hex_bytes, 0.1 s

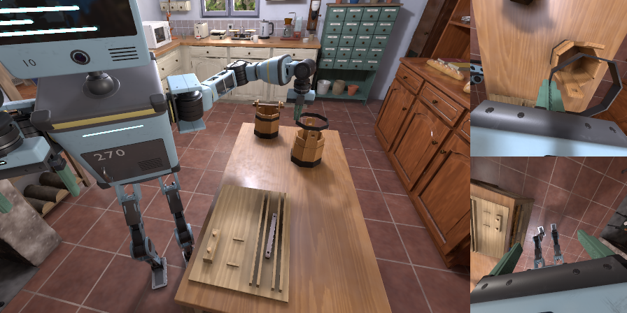R -398 325 301, 0 100 0, -94 0 -34, 110. L 268 465 895, -1 100 0, 97 1 -24, 3. Base. Camera 1510, -1 61 80, 100 2 0

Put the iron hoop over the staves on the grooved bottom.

8008008008008008000008538208127FB8007DDFFF800800800
